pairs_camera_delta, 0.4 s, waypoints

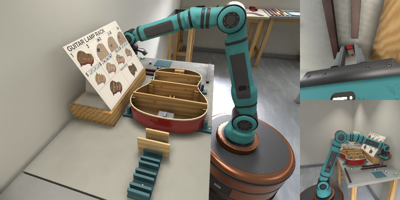R -108 -203 1190, 2 80 60, -8 60 -80, 25. Camera 549, -2 -80 -60

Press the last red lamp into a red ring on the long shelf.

position x=+0 y=-6 z=-4 grip=-17
